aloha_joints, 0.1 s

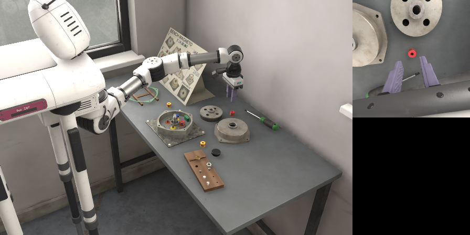R joints -25 100 88 55 83 97 159, 901 -31 104, 1 0 -100, 17 99 0, 32. Torso joints 579. Base. Camera -118 -1211 1065, 42 70 -57, 85 -52 0
[-0.442, 1.751, 1.533, 0.961, 1.448, 1.700, 2.780, 0.29, 0.579, 0.000, 0.000, 0.000]

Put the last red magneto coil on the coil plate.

[-0.414, 1.711, 1.561, 0.919, 1.479, 1.655, 2.785, 0.29, 0.579, 0.000, 0.000, 0.000]
